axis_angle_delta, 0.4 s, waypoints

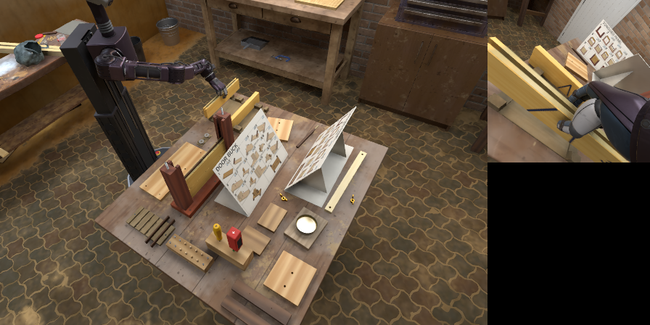R 539 68 105, 0 0 -100, 86 -51 0, 19, tips 13 23 104, 19 54 105, 6 54 105, -8 33 49, -16 30 49. Base. Camera 846 -1375 1232, -10 63 -77, 99 6 -8

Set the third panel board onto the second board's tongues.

position: -4.4 -2.2 8.2; rotation: -0.09 0.99 0.13 0.4; gripper: 0.5; thumb: 0.3 2.8 -1.1; index: -0.2 -1.5 -0.6; middle: -0.1 -1.5 -0.7; ring: 0.0 0.0 0.0; little: 0.1 0.0 0.0
base: 0.0 0.0 0.0
